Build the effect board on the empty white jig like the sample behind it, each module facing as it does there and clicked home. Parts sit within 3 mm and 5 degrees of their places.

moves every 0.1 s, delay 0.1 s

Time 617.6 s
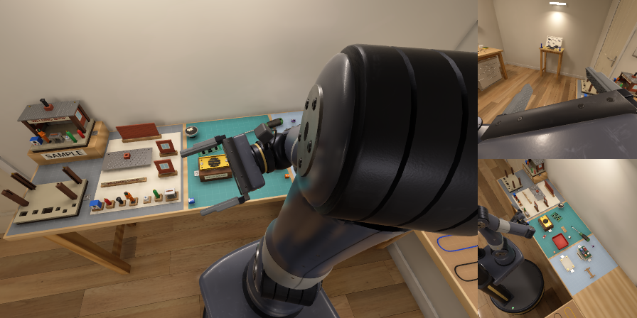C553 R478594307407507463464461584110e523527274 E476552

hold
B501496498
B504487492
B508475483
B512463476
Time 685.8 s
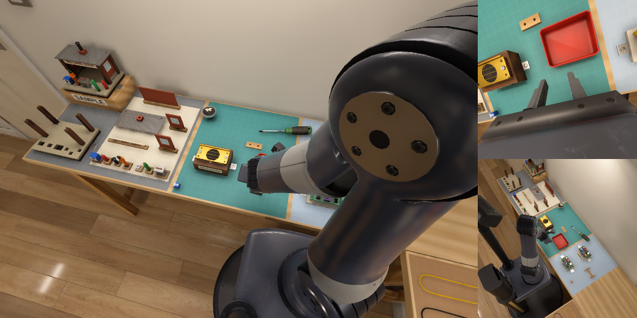C560 R517661325504593538597506476042e531528276 E514560

R464499500502473503500
R463499500503473504500
R464499500504473504500
R463499500504473503500
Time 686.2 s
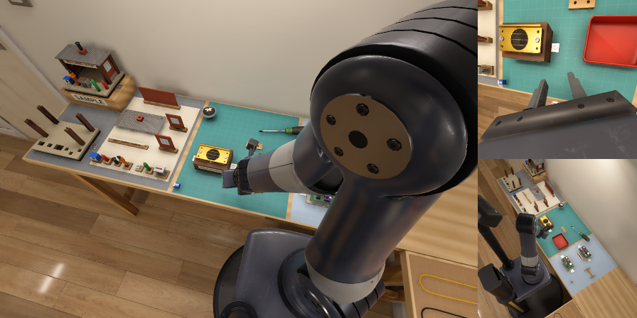C560 R498661325481591537597511522042e529529277 E514560

R462499500505474503500
R462499499505473504500
R462498499506473505500
R463499499507474505500
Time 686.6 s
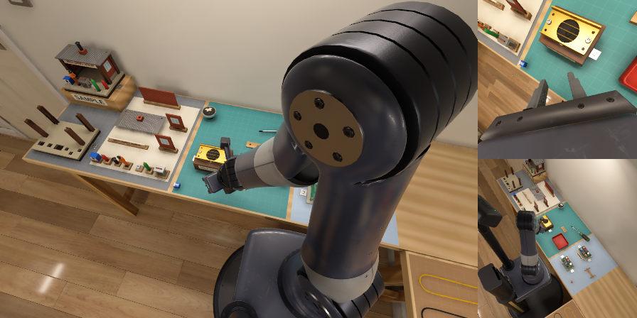C560 R482661325463587532579512559042e524531281 E514560

R462499499508475505500
R462499499508475505500
R462499499509475506500
R463500498509476506500
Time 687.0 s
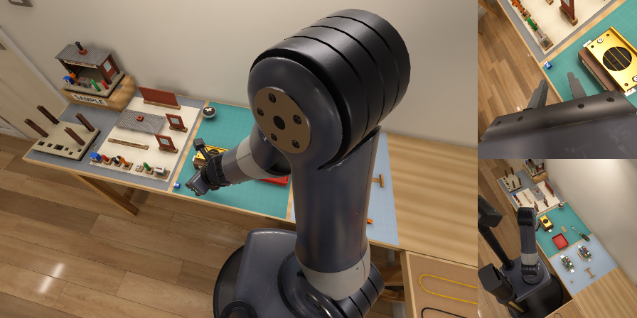C560 R464661324446581523550509586042e518535286 E514560

R467502498508479506500
R473503498507482505500
R482505499505488503500
R490506499502493502500
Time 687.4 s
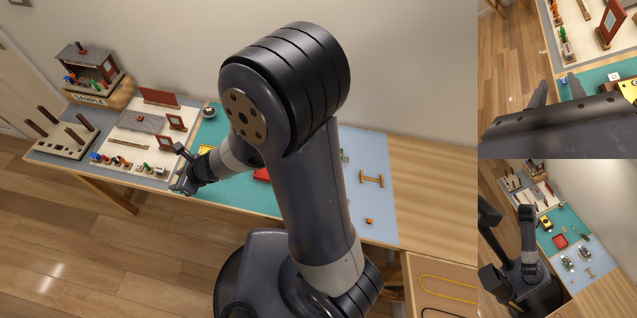C560 R451663324434574514522501598042e511540292 E514560

R496504500501497501500
R499501500
hold
hold
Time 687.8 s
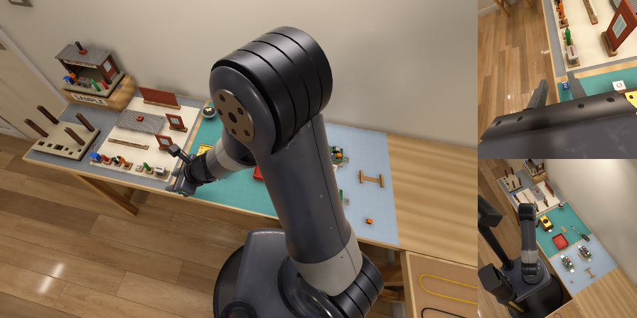C560 R449664324433573512518500598042e509542294 E514560

hold
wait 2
R501498500499499499500
R502498500498499499500
R502498500497499498500
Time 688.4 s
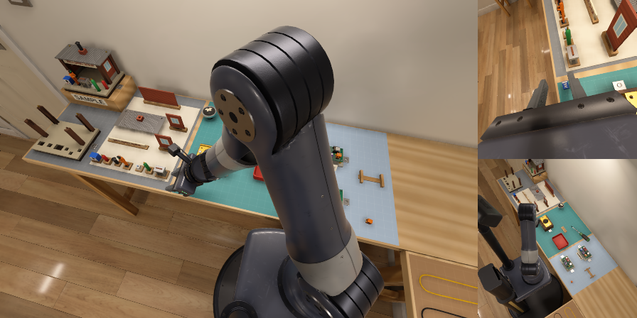C560 R449664324434574511517500599042e509542294 E514560

R501499500495499496500
R501500500495498494500
R502501500496498493500
R503500501498499492500
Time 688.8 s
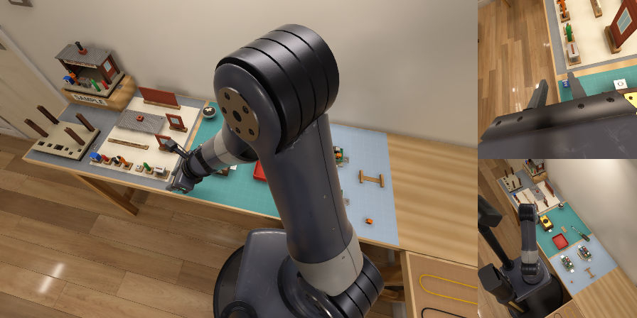C560 R449664324438579505515506599042e510541294 E514560

R503500502499500491500
R503500502500500490500
R503501502501500490500
R502501502502501492500
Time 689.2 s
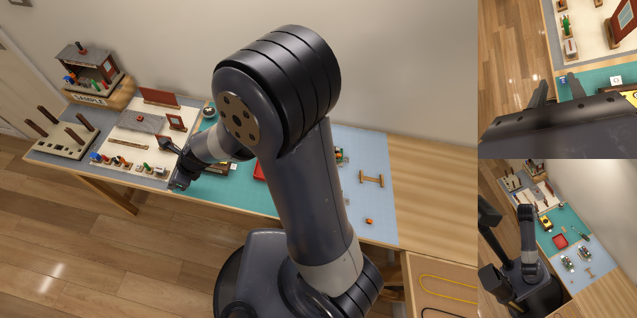C560 R450664325450586504515505599042e510541292 E514560

R502501502502501494500
R502500501502501495500
hold
R502499500501500499500
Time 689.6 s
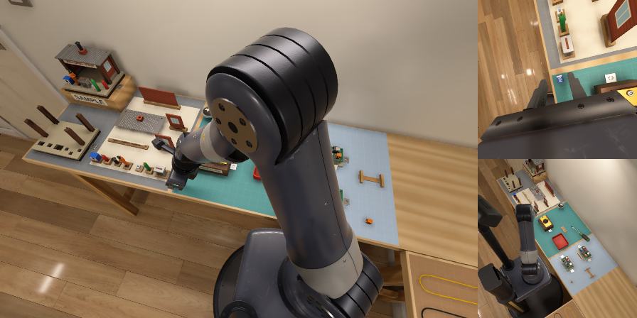C560 R450665326458590507517500599042e509540290 E514560

R502499500500500499500
hold
hold
R501500500
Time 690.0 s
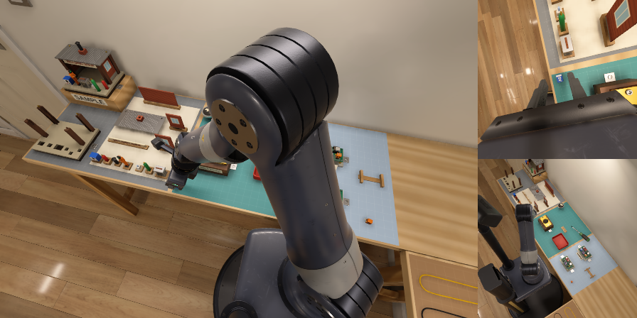C560 R451665326459591507517500599042e509540290 E514560

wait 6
R499508500
R498517500500500500490
R497521501500499500500
R498519501501499500488
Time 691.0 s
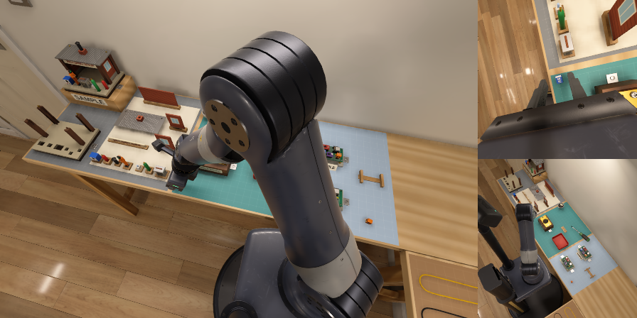C560 R450669326459591507517500599038e506542292 E514560

R500515500
R501509499500500501500
hold
R501501500
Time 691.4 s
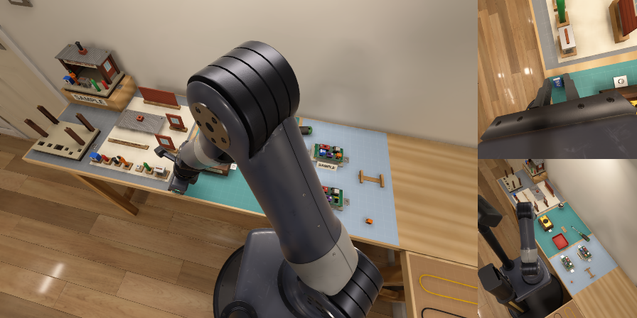C560 R449675327458591507516500599026e502547295 E514560

hold
hold
hold
R501499499500500500474
hold
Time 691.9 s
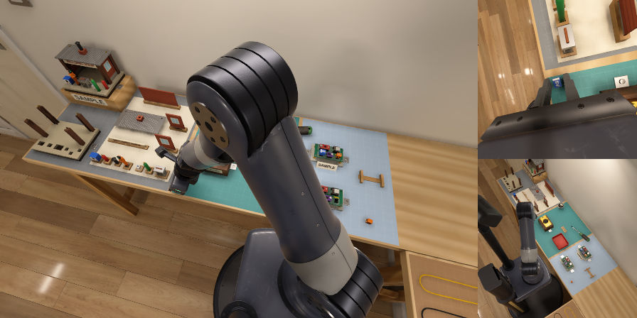C560 R449676327458590507516500599026e502547296 E514560

hold
hold
hold
hold
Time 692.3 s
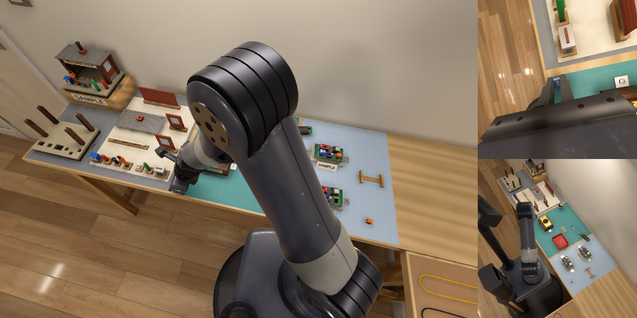C560 R449676327458591507516500599014e502547295 E514560

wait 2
R500490500501500501500
R503480500502500502500
R518476498503497501500
R536478496502494499500
R552483494501492497500
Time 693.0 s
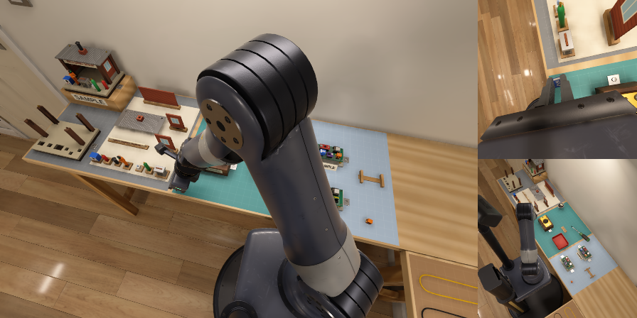C560 R452669326457590509514497599014e507542292 E514560

R562489492500492495500
R566494491499493495500
R567497491498494495500
R567499491497496496500
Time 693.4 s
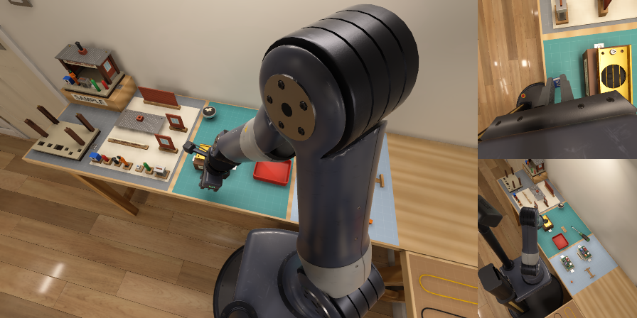C560 R477663323460592504503497600014e522534288 E514560

R569499491497498497500
R568499492497500498500
R568499492497502498500
R566500492497504499500
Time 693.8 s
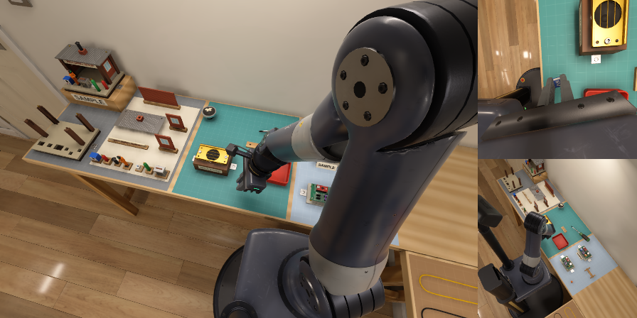C560 R506662319463593499499501600014e537531286 E514560

R568500492498506500500
R568500493498508501500
R567500493499509502500
R567501493501509502500
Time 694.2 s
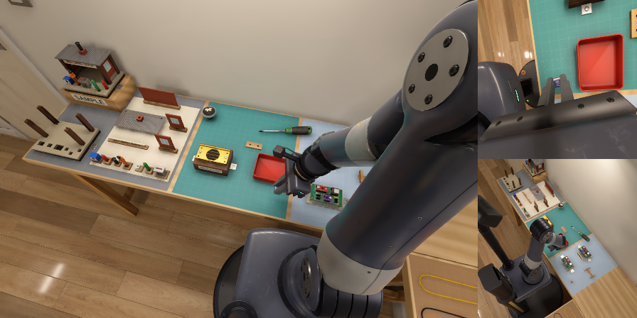C560 R534662316462592499508505600014e550530284 E514560

R565501494502508501500
R560500495502506501500
R550500495502504500500
R535501496502502499500
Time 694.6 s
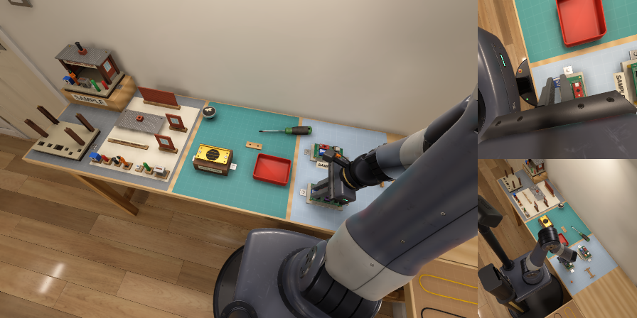C560 R560662313458591506519502598014e565531282 E514560

R524500498502501499500
R512500500
R504500500
hold
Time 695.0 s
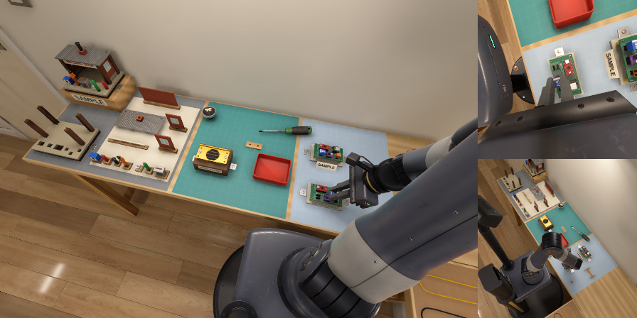C560 R571662312459591509521500598014e570532281 E514560

hold
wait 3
R493500501500501498500
R486500503499501496500
R481501504498501493500
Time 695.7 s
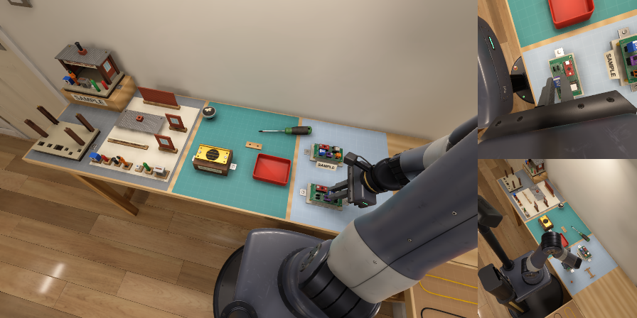C560 R569662313461592509522500598014e569532281 E514560

R482502503498501493500
R488507502499500493500
R494511501499500494500
R498510501
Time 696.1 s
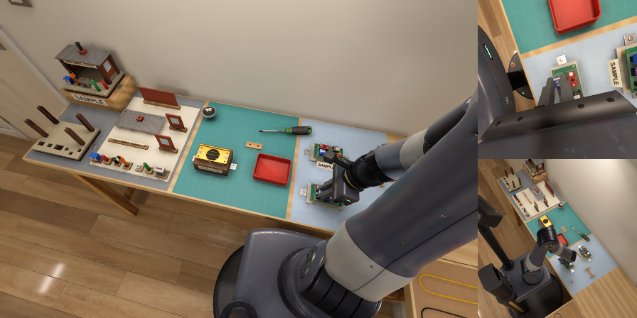C560 R563664314471595507522500597014e563530281 E514560

R500506500
R500504499
R500504499
R498503499
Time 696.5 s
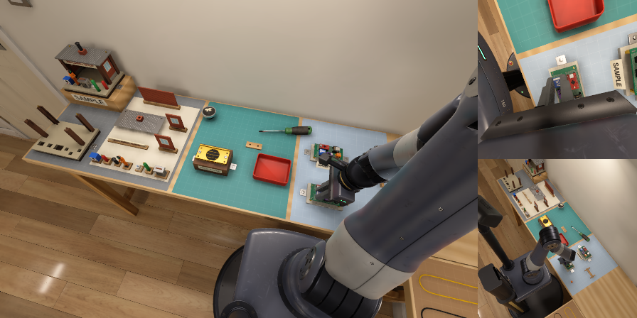C560 R563667314473596507523500597014e563531284 E514560

R497503500
R495503500
R495503500
R496504500501500506500
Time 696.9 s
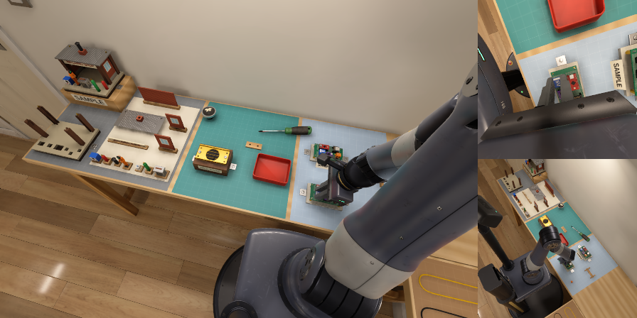C560 R562667315474596506523500597014e563531285 E514560

R498505500502500511500
R499508500502500512500
R499512499502500510500
R499515499502500506500
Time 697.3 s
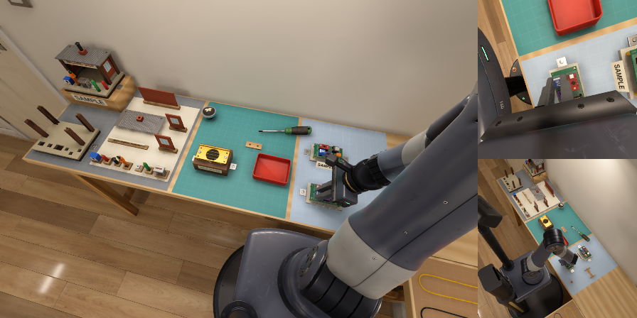C560 R563668315461592509523500597014e568533287 E514560

R500515499501500504500
R500516500500500502500
R500516500500500501500
hold
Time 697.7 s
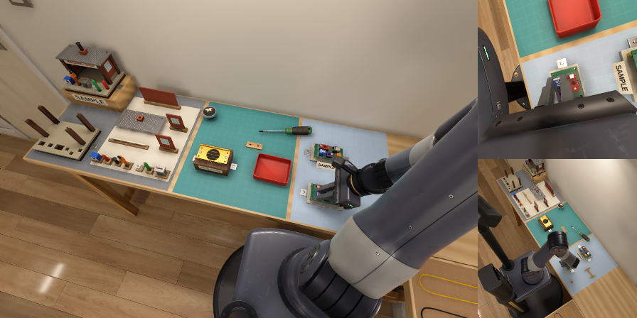C560 R563669315454588511523499597014e574536289 E514560

R500514500499500499500
R501508499
R501502499
R501501499
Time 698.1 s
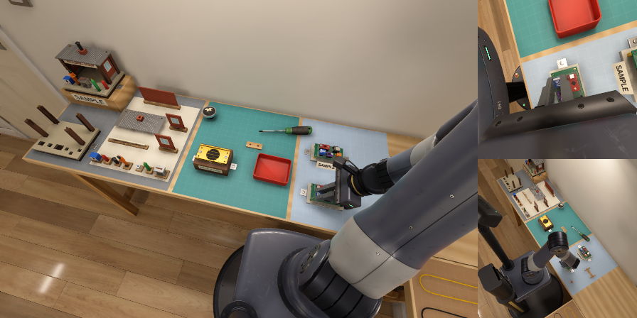C560 R563668314454588511523500597014e574536288 E514560

hold
hold
R500500499500500499510
R500500499500500499505
hold
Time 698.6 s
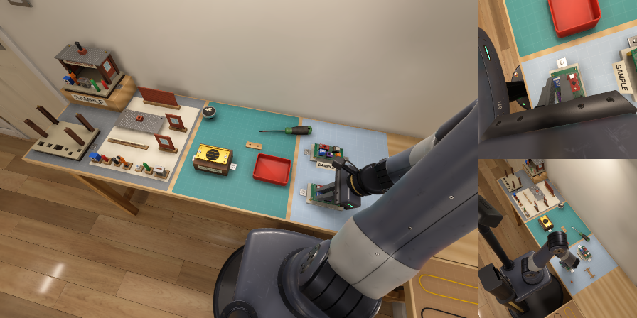C560 R563668314455589511523499597014e573536288 E514560

hold
hold
hold
hold
hold
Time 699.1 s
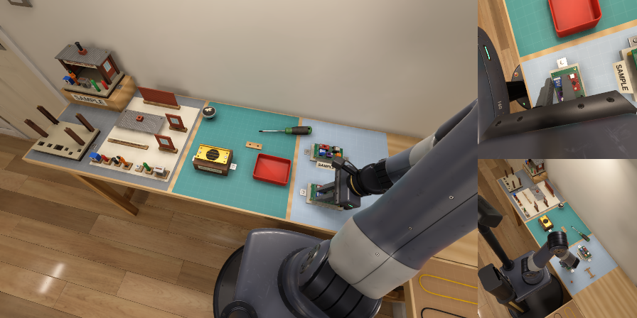C560 R563668314455589511523500597019e573535288 E514560

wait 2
R501493501502500498500
R502484502504500497500
R507476508506501497500
R514474517506501499540
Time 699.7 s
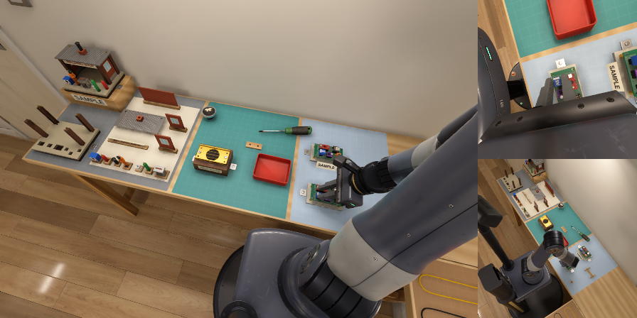C560 R564664315458589514523495597019e570533284 E514560

R523480528504501504540
R530487536501501508540
R533493540498500510500
R532496539498499510500
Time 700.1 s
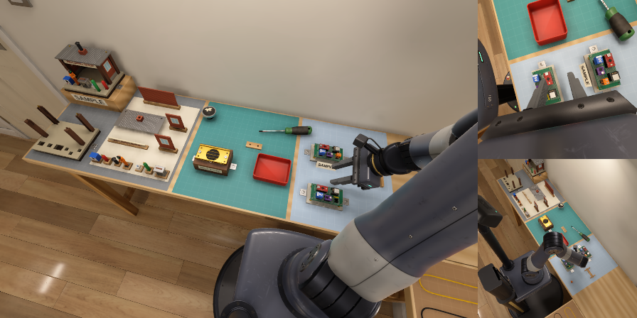C560 R574656328452586519525493597046e571533283 E514560

R529497535498499509500
R523498528498498507500
R517499520499498505500
R511500513
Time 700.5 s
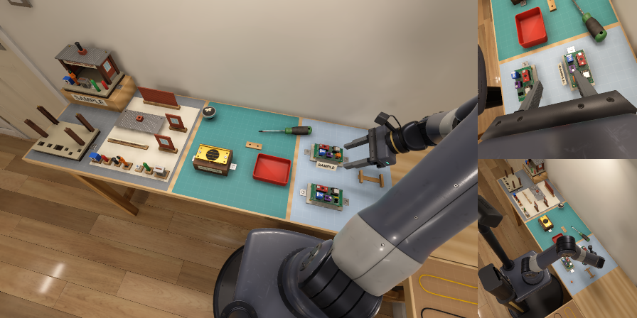C560 R586655342441580514523500597064e582542293 E514560

R505499506500500501500
hold
hold
hold
hold
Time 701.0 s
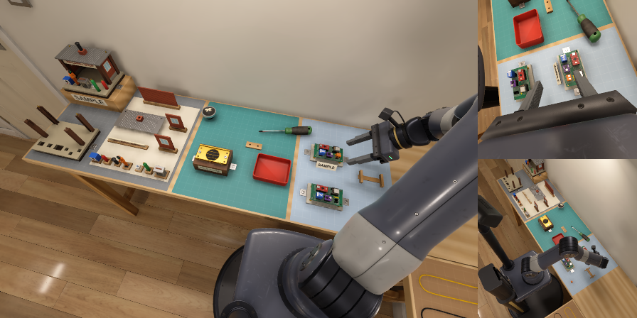C560 R588655345440579514522500597064e585545296 E514560

hold
R499500499
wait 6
R499490500502499498500
R495480501503498497500
R483472502503496497500
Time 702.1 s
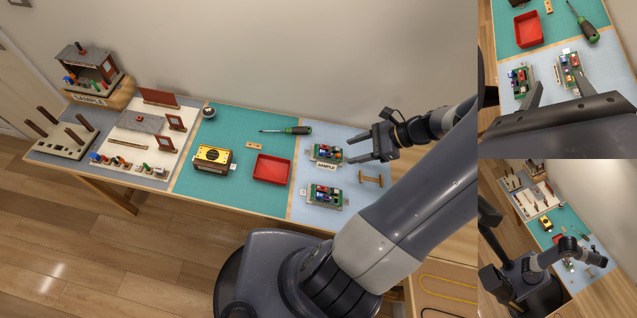C560 R588652345441580515522498598064e583544295 E514560

R469469503503493498500
R453474505502488499500
R441481505500484500500
R434487506498481501500
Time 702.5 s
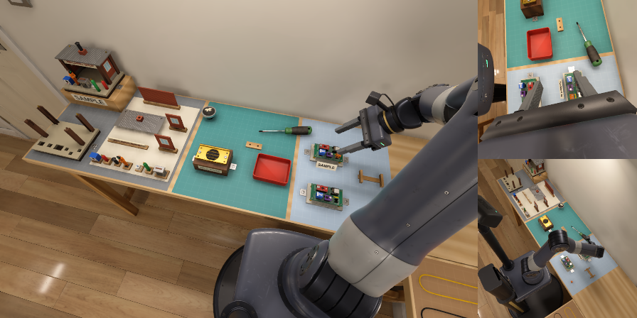C560 R572641347442581509507494600064e572536291 E514560

R435493505497481502500
R435496506497480502500
R435497506497480502500
R443498505498482502500
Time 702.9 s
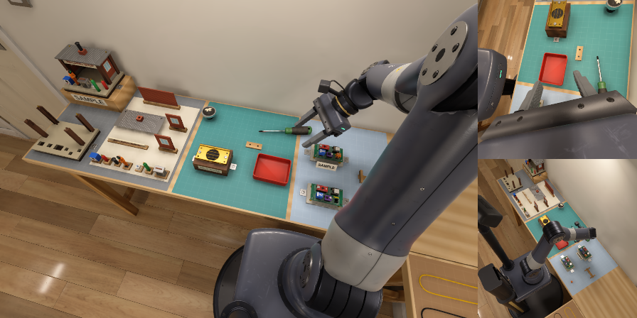C560 R543638350441580488478498598064e560535295 E514560

R453500503499485501500
R466500503499489501500
R478499502499493501500
R491499501
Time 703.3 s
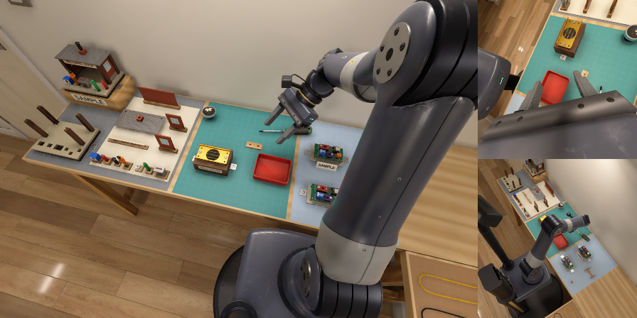C560 R525638351444579474459500591064e551537301 E514560

R498499499
hold
R501500499501500500500
hold
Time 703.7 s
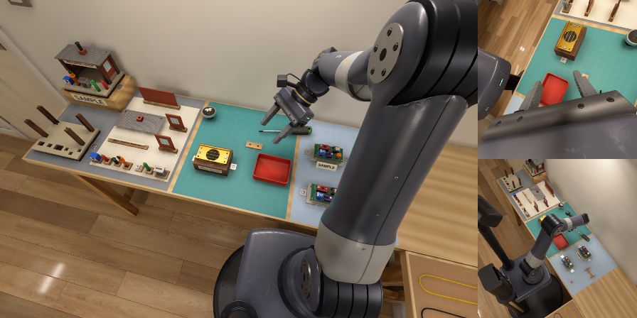C560 R524638351444579474458500591064e550538301 E514560

hold
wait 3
R501499500
hold
hold
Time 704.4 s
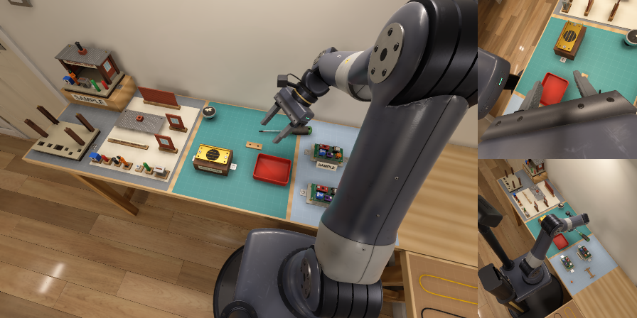C560 R524638352444579474458500591064e550538301 E514560

hold
R508500493499501500500
R516501487499503501500
R525503481499505501500
R533506475498507501476
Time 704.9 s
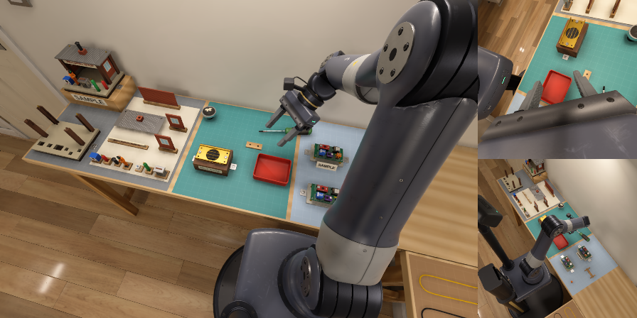C560 R528638348443578475460500592064e552537300 E514560

R541509470497509502500
R544511467497511503500
R546513466496513504500
R546514466496514504500
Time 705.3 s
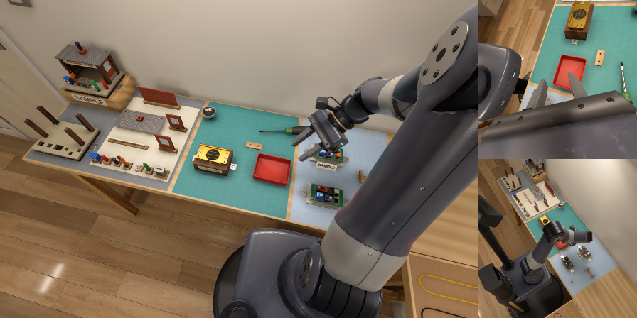C560 R546642335436575481475503597040e560535295 E514560

R546516466497515504500
R546517467498516504500
R547518468498518504500
R547519468499518504500
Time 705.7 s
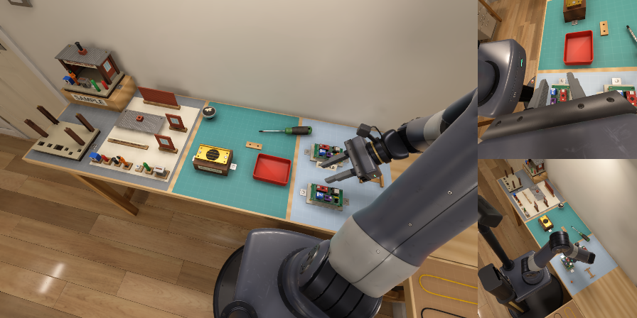C560 R565649321428569495498506600040e574537290 E514560

R546520468500517503500
R546521468501517503500
R545522470502516502500
R546523470503515500500
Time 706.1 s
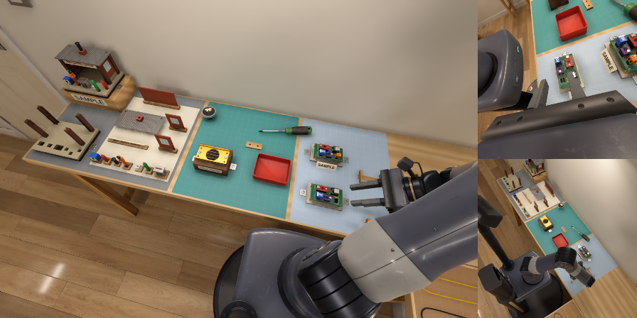C560 R585658308425565515524505597040e592543282 E514560

R541521473503512499500
R534519477503510498500
R524515484502506498500
R515510490501503499500
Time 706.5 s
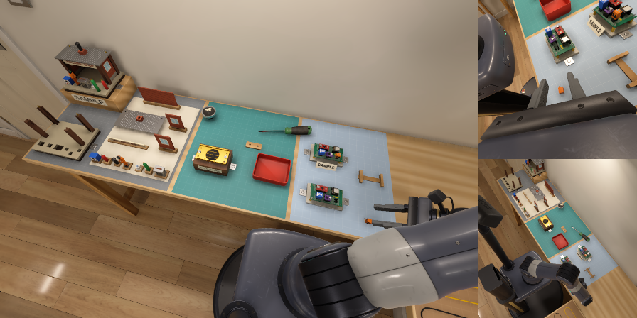C560 R601666297430564531541500591040e607551271 E514560

R506505496
R501502499
hold
hold
R500500500500501500500
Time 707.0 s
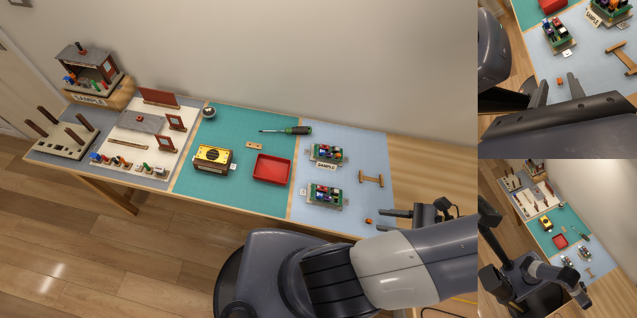C560 R603669295431564532542500591040e610553269 E514560

hold
R499499500500500500500
R499499500
hold
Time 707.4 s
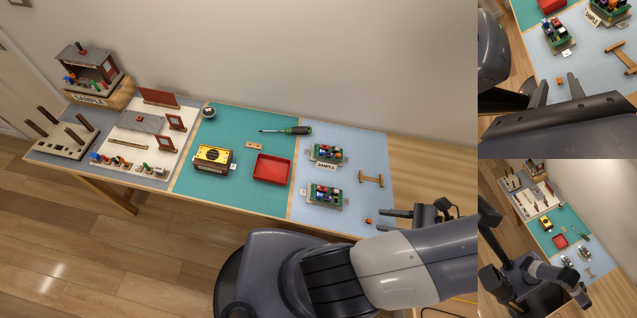C560 R603669295431564533543500590040e610553269 E514560

hold
hold
hold
R499500500
R498500500
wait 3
